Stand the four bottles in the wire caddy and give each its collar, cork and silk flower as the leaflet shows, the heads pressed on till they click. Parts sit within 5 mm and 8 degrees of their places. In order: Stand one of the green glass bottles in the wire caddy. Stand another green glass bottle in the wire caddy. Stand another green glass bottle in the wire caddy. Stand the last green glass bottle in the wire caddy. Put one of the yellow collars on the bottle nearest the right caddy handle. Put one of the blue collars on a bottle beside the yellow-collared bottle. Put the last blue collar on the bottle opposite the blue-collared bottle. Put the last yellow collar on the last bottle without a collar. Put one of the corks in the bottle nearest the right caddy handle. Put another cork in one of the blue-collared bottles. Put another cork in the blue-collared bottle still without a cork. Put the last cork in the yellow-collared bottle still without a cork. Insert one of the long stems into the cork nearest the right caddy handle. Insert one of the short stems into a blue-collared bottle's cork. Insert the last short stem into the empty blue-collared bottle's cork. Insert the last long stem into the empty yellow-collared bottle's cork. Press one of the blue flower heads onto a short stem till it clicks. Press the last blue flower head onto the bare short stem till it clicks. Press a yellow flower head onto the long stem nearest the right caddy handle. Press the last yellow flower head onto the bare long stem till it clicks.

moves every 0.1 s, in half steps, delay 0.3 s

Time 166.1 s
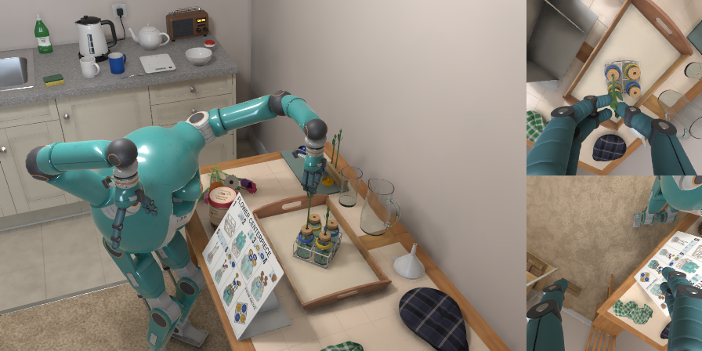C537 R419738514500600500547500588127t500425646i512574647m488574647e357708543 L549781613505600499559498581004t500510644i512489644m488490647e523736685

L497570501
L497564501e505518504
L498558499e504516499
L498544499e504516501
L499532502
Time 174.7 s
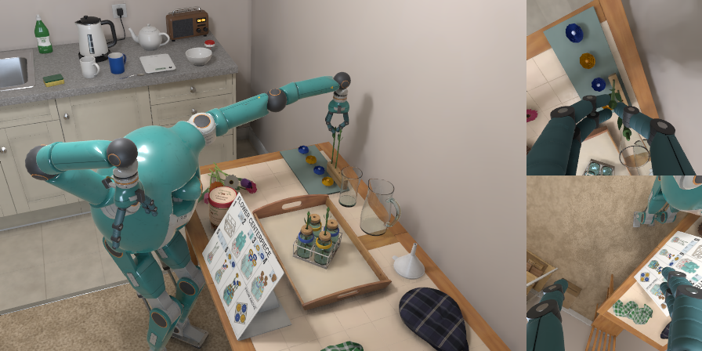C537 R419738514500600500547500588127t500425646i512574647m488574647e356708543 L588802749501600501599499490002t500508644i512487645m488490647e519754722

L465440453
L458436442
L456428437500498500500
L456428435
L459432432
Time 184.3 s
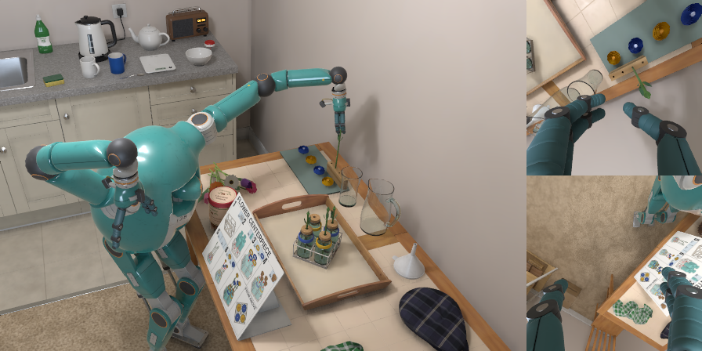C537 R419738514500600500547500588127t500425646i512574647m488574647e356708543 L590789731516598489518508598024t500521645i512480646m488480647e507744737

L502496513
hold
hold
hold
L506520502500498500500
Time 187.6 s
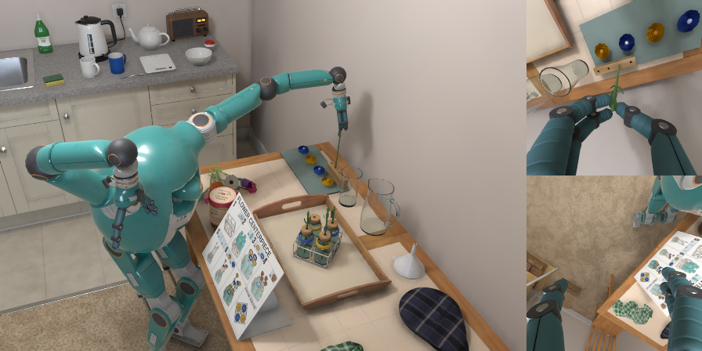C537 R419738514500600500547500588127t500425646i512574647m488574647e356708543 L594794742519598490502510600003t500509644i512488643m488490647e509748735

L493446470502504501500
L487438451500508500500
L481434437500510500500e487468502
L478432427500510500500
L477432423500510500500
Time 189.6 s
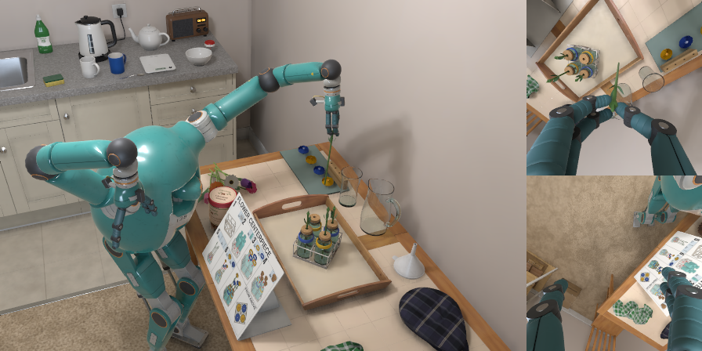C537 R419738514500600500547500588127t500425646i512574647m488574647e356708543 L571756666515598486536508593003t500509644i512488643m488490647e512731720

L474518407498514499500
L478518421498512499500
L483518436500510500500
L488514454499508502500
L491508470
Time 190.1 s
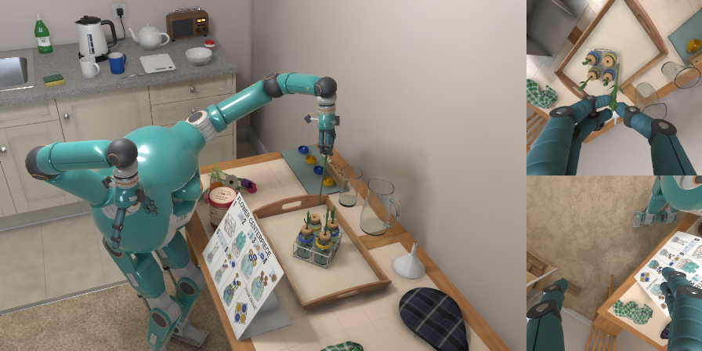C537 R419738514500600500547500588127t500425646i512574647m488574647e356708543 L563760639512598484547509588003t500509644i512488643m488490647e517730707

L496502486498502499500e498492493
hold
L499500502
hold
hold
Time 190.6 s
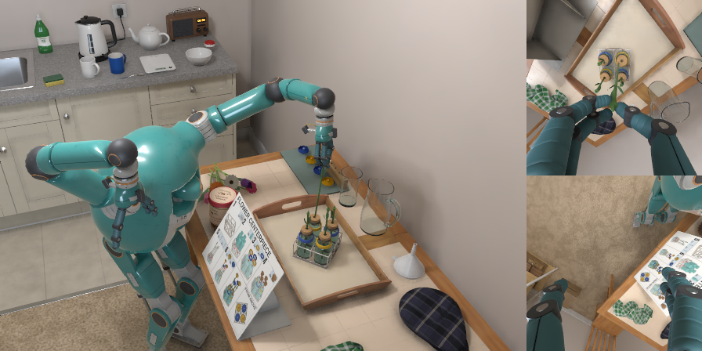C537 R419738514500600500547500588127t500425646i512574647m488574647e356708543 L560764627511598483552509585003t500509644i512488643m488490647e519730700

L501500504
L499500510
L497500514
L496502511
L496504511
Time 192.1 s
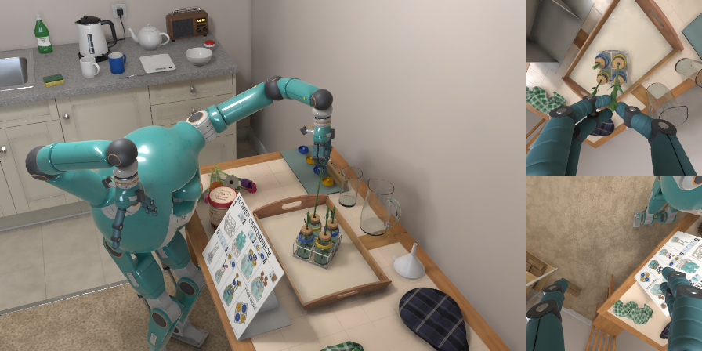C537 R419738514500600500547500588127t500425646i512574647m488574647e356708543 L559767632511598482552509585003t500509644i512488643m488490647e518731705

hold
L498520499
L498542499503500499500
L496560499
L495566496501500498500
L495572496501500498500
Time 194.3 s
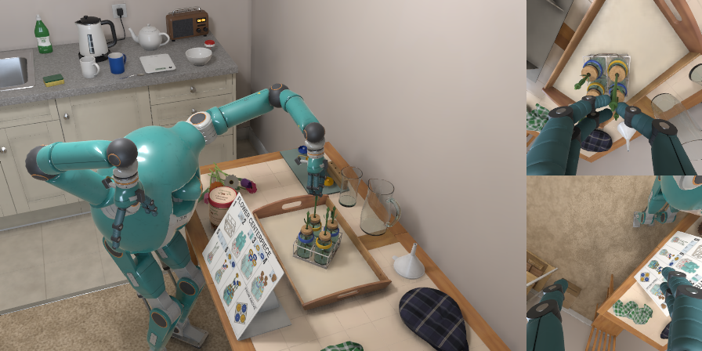C537 R419738514500600500547500588127t500425646i512574647m488574647e356708543 L557798631514598484552506585005t500511644i512487644m488490647e521742710

L500476500t500522501i500477502m500478500
L497460508t500522501i500478502m500478500
L485464533500504500500t500515500i500487501e482478528
L470478564504508501500i500496501e473486556
L463490585504508501500e465496575
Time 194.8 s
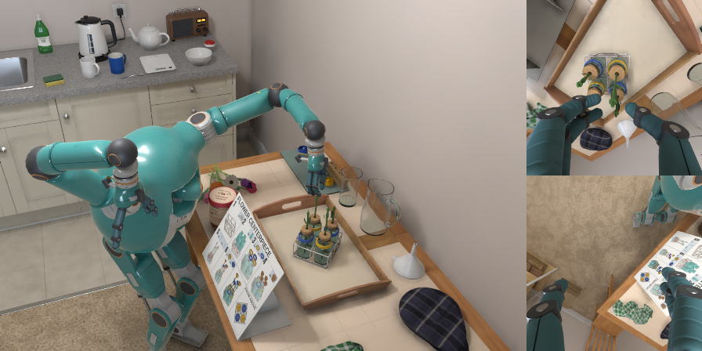C537 R419738514500600500547500588127t500425646i512574647m488574647e356708543 L557794631514598484552506585040t500528645i512470646m488472647e521741710

L460504596504510501500
L461504599504510501500
L465504600505510504500
L472504602505510504500
L482504604503510503500
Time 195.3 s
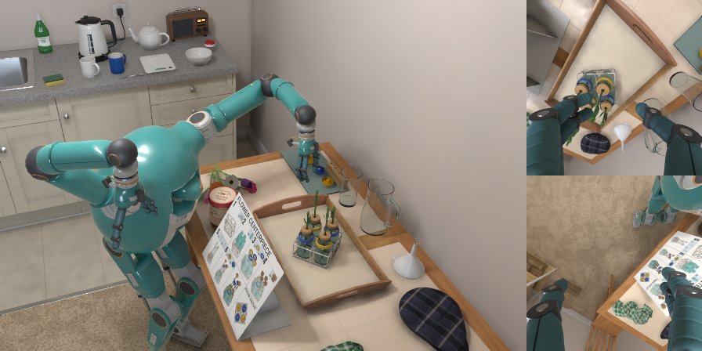C537 R419738514500600500547500588127t500425646i512574647m488574647e356708543 L548790651513598486558504581060t500539645i512462647m488462647e513739725

L493504605503510503500
L501502604503510503500
L510500602506510502500
L518500605506508502500
L523500602504508501500
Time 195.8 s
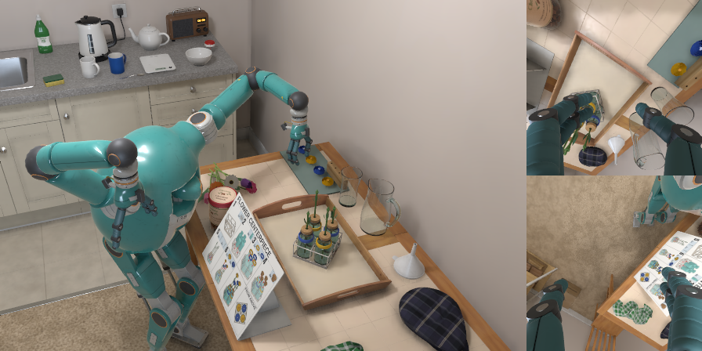C537 R419738514500600500547500588127t500425646i512574647m488574647e356708543 L543791679509599488566503575060t500539645i512462647m488462647e496741746

L523502602504508501500
L523500602504508501500e473512518
L525500603504510501500e481510513
L525500601504510501500
L522504604506508502500
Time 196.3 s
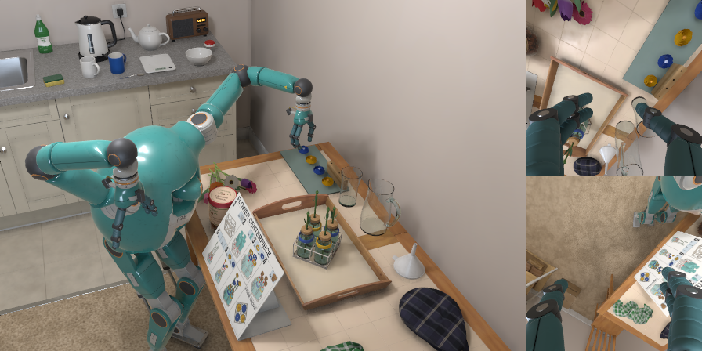C537 R419738514500600500547500588127t500425646i512574647m488574647e356708543 L549791707507599491571502570060t500539645i512462647m488462647e484743754

L521508602506508502500
L521516602504510501500
L518528597504510499500
L515540594504508499500
L511554588504508501500
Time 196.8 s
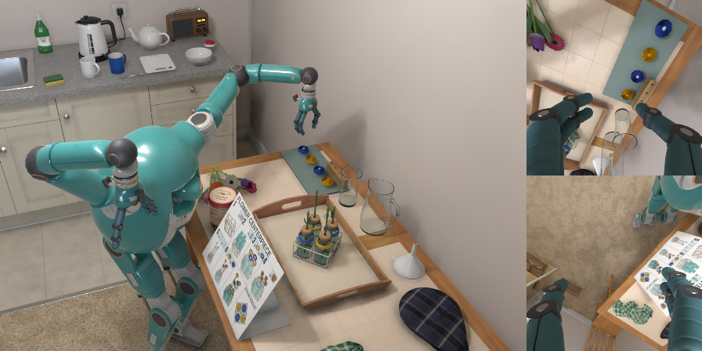C537 R419738514500600500547500588127t500425646i512574647m488574647e356708543 L555792735504600493577501564060t500539645i512462647m488462647e480744757

L509564581504508501500
L507572574504508499500
L503578568504506499500
L501582566504506501500
L501584566504506501500
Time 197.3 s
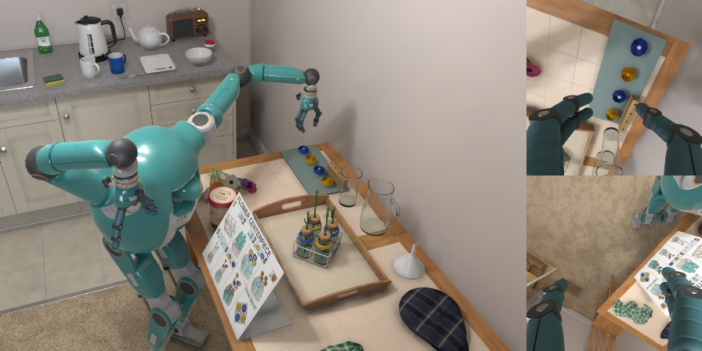C537 R419738514500600500547500588127t500425646i512574647m488574647e356708543 L559806759503600496582500557060t500539645i512462647m488462647e482744756

L502582564504508501500
L500578563504508499500
L501566555503506499500
L501556547503504499500
L502540532503504499500
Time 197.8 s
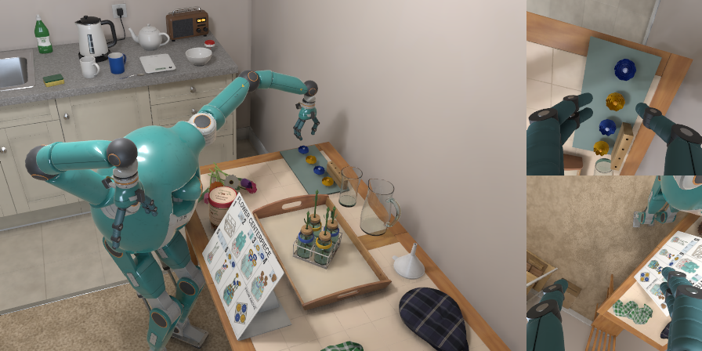C537 R419738514500600500547500588127t500425646i512574647m488574647e356708543 L559829777501600498586500552060t500539645i512462647m488462647e491748752

L501526522
L501512511
hold
hold
L498520499501500503500
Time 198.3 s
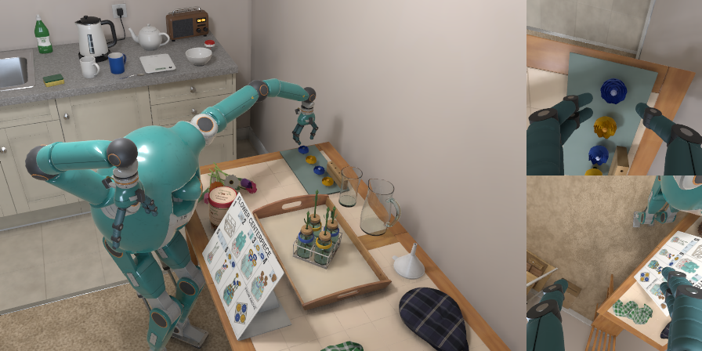C537 R419738514500600500547500588127t500425646i512574647m488574647e356708543 L559841787501600500587499549060t500539645i512462647m488462647e500757747

L496540499
L499552497
L500550500
L500540500
L500526500
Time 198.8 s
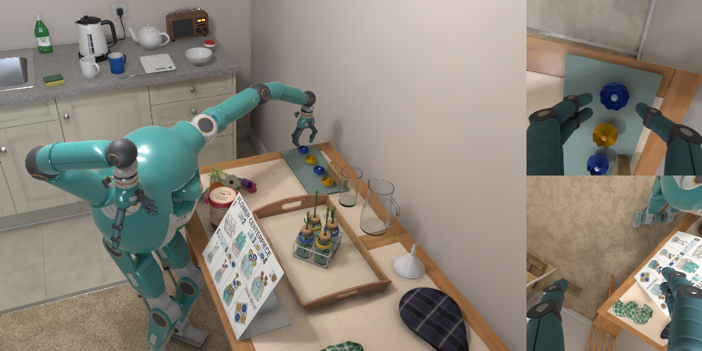C537 R419738514500600500547500588127t500425646i512574647m488574647e356708543 L558846787500600500587500549060t500539645i512462647m488462647e501760746

L500514500
hold
hold
hold
Lt500495500i500505500m500505500
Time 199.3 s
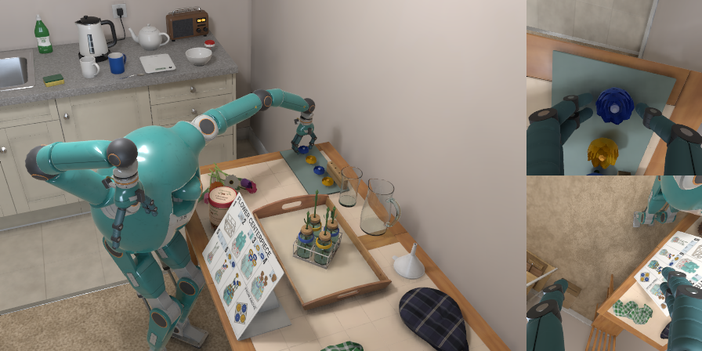C537 R419738514500600500547500588127t500425646i512574647m488574647e356708543 L558855787500600500587500549060t500539645i512462647m488462647e504766745

hold
Lt500495500i500505500m500505500
Lt500495500i500505500m500505500
Lt500495500i500506500m500505500
Lt500495500i500506500m500505500
Lt500499500i500501500m500501500
Lt500490498i500508498m500507499
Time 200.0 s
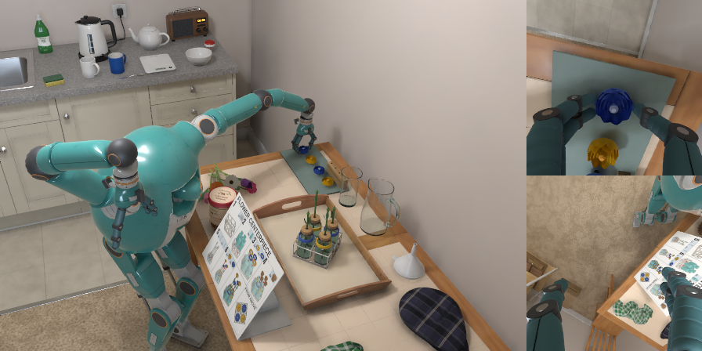C537 R419738514500600500547500588127t500425646i512574647m488574647e356708543 L558854787500600500587500549049t500533645i512468647m488467647e504766745

Lt500480494i500515496m500514496
Lt500474491i500520494m500519494
L500488500
L501464498t500474491i500521494m500520495
L500442487
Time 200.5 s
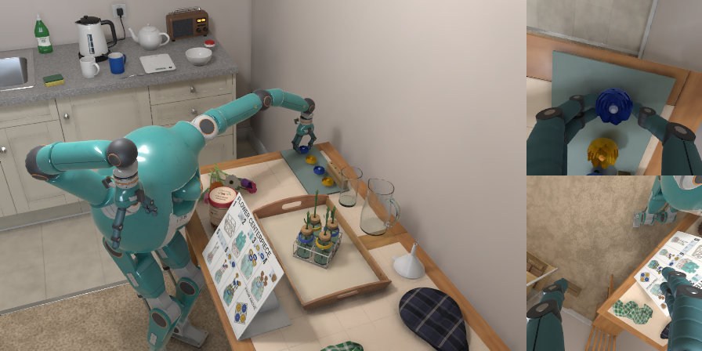C537 R419738514500600500547500588127t500425646i512574647m488574647e356708543 L558854787500600500587500549043t500531645i512470647m488470646e504766745

L496428467
L496422448499500502500
L496420435
L498418430
L497418432
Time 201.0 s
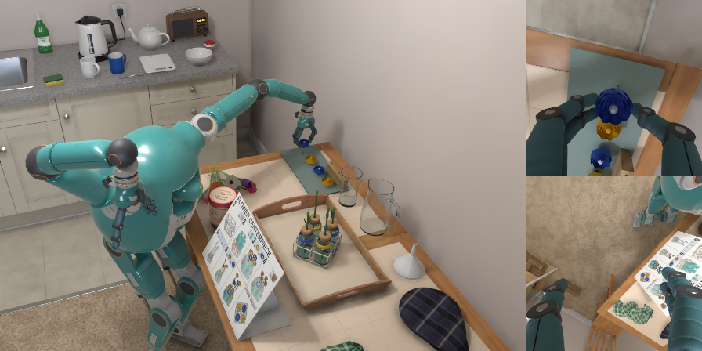C537 R419738514500600500547500588127t500425646i512574647m488574647e356708543 L558841782500600501587499549042t500530645i512471647m488471646e499755748

L497418432
L498418430
L497420427e480498510
L495422425
L495430420
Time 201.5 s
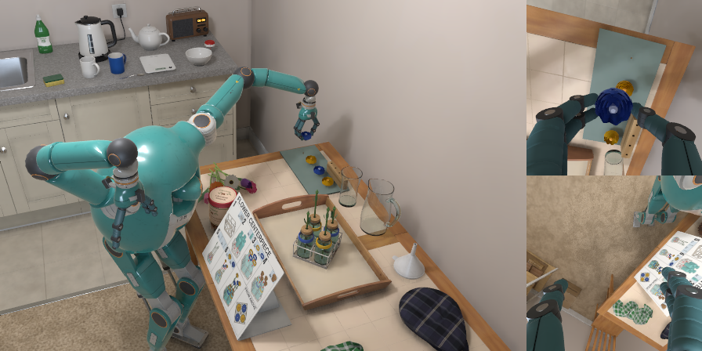C537 R419738514500600500547500588127t500425646i512574647m488574647e356708543 L558818764500600501587499549042t500530645i512471647m488471646e485745754

L492440415
L489450406
L487462401
L486476396
L485486394
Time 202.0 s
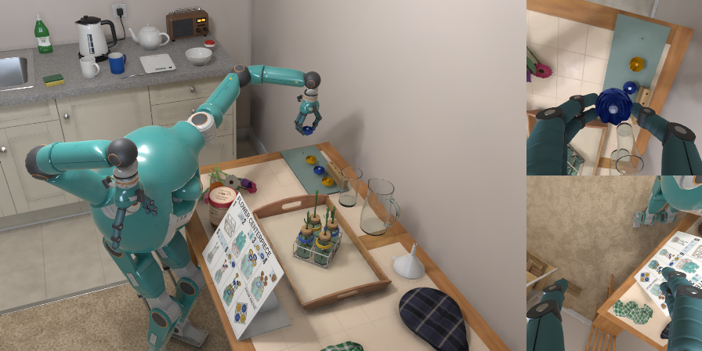C537 R419738514500600500547500588127t500425646i512574647m488574647e356708543 L556799742501600501587499549042t500530645i512471647m488471646e482744756

L482494395
L480498394497500501500
L483500393
L483502393
L483502393
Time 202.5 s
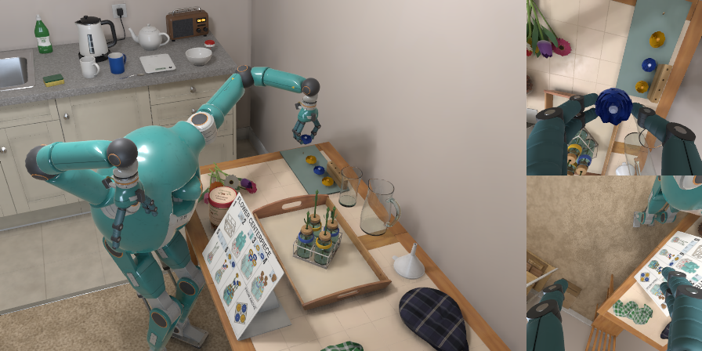C537 R419738514500600500547500588127t500425646i512574647m488574647e356708543 L551794713500600500587500549042t500530645i512471647m488471646e487743753

L481500393
L480500394e547490454
L480500394
L483498393
L482500395499500502500
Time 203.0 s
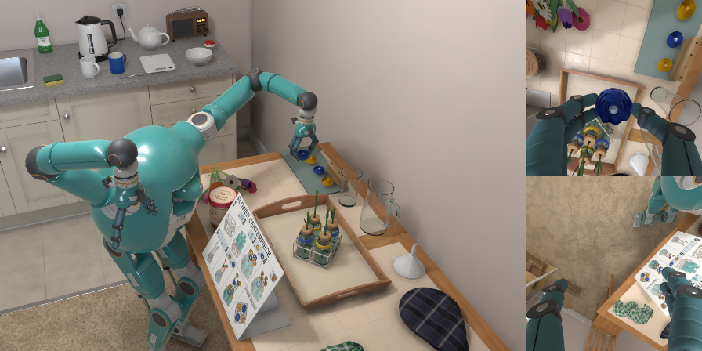C537 R419738514500600500547500588127t500425646i512574647m488574647e356708543 L546794684500600500587500549042t500530645i512471647m488471646e498743744

L482500395
L481500393e545488422
L481500393
L483498393
L484500396
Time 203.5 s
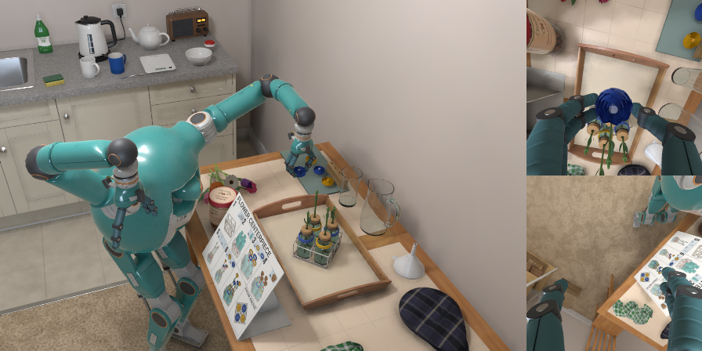C537 R419738514500600500547500588127t500425646i512574647m488574647e356708543 L541794655499600500587501549042t500530645i512471647m488471646e512740727

L487500392
L500500397497500501500
L521500399e514496401
L540500418e507500414
L554500446
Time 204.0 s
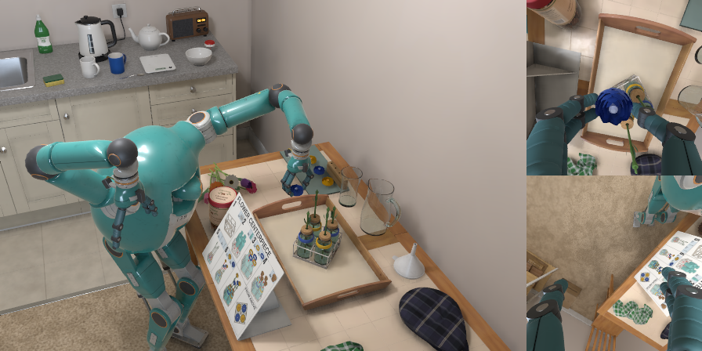C537 R419738514500600500547500588127t500425646i512574647m488574647e356708543 L536794626498600499587502549042t500530645i512471647m488471646e522739703

L555500474
L544500489
L526500498
hold
L502500501
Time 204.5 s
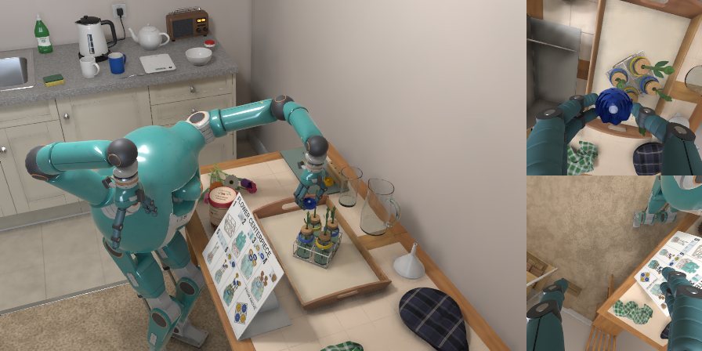C537 R419738514500600500547500588127t500425646i512574647m488574647e356708543 L548794610498600499587503549042t500530645i512471647m488471646e524740683

hold
hold
L494508513
L488516523501500498500
L487522525
L489522520
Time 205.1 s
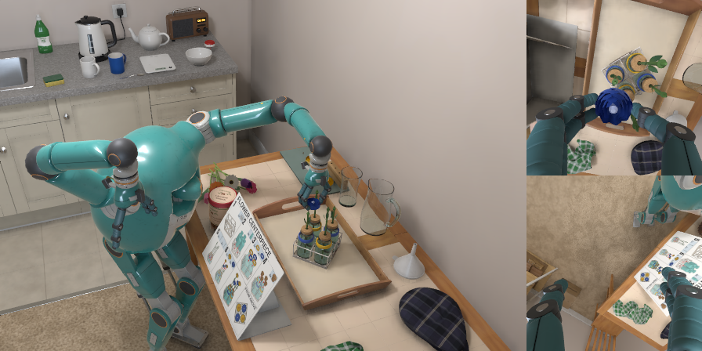C537 R419738514500600500547500588127t500425646i512574647m488574647e356708543 L550794610498600499587502549042t500530645i512471647m488471646e524740681

L494520511
L499516504
L501516498
L499516497
L499514496
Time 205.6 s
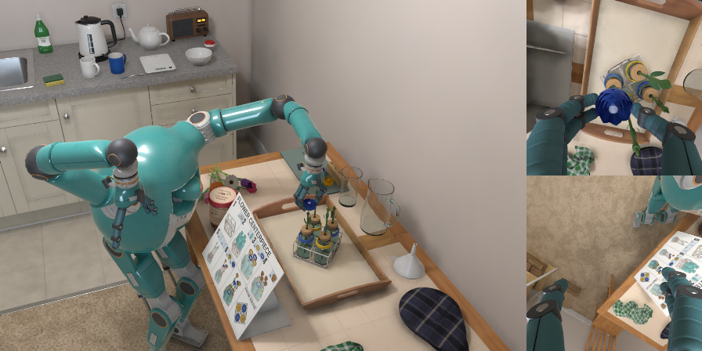C537 R419738514500600500547500588127t500425646i512574647m488574647e356708543 L548800615499600499587501549042t500530645i512471647m488471646e525742688

L500512494
L501516496500500500500
L503520499
L502522501
L501524503
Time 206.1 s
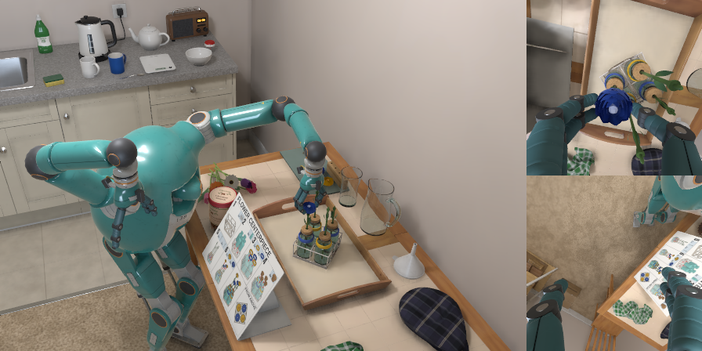C537 R419738514500600500547500588127t500425646i512574647m488574647e356708543 L547802614499600498587502549042t500530645i512470646m488471646e525743687

hold
L501518503
L501514503
L501508503
L501504503
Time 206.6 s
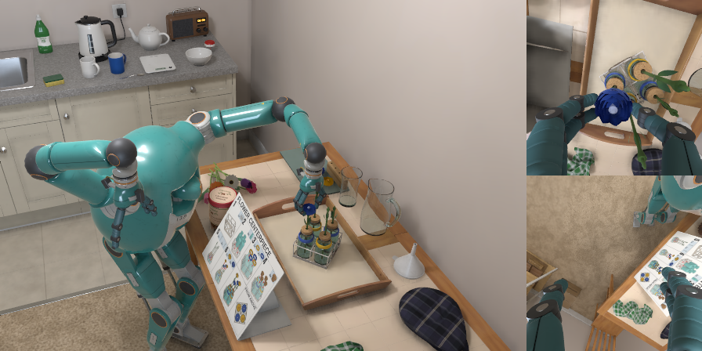C537 R419738514500600500547500588127t500425646i512574647m488574647e356708543 L547804614499600498587502549042t500530645i512470646m488471646e525744687

L502502501
hold
hold
hold
L499502502t500487497i500511498m500510498
L499500502t500499500i500501500m500501500
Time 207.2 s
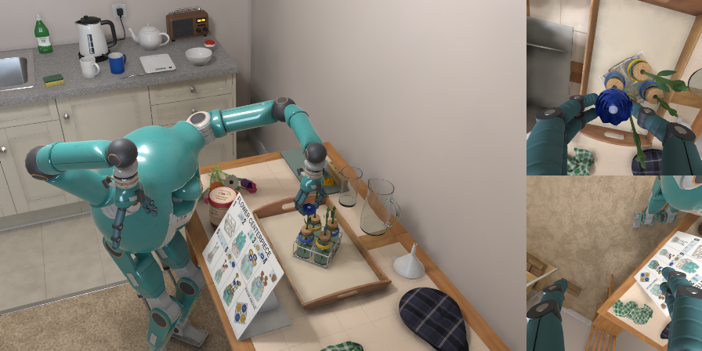C537 R419738514500600500547500588127t500425646i512574647m488574647e356708543 L547803614499600498587502549042t500530645i512471646m488471646e525744687

L502500501t500501500i500499500m500499500
L502496501t500502500i500497500m500497500
L500478500t500503500i500496500m500496500
L500454500t500506500i500493500m500493500
L499430502500496500500t500506500
L501416509500490500500i500496500m500496500
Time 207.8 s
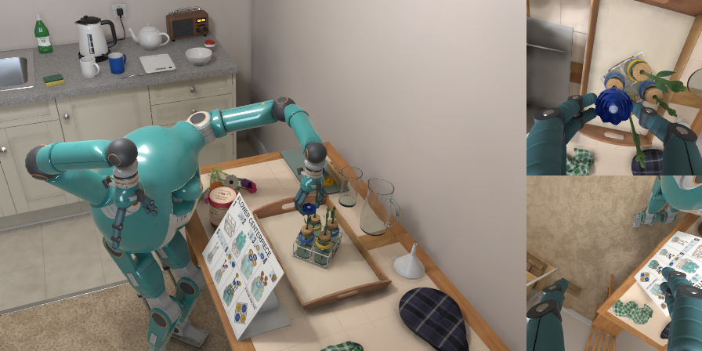C537 R419738514500600500547500588127t500425646i512574647m488574647e356708543 L548803614499600499587502549048t500533645i512468647m488468647e525744687

L509428543500486500500
L514454578500486500500
L519476601500482500500
L520488604502480501500e481492584
L520498604502482501500
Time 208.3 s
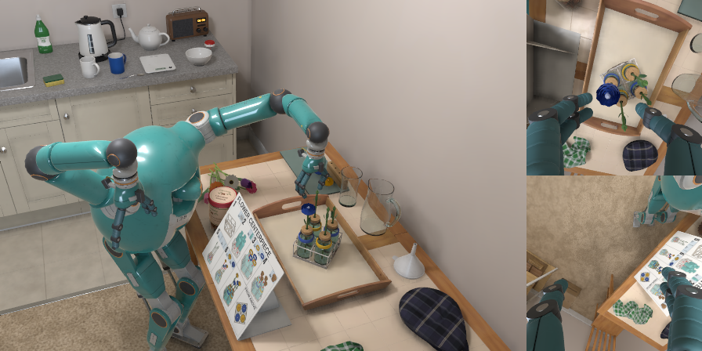C537 R419738513500600500547500588127t500425646i512574647m488574647e356708543 L549785620499600498583502555060t500539645i512462647m488462647e523737689

L520500604502484501500
L519500607500484500500
L521500608500484500500
L522500606502484501500
L520500606502484501500
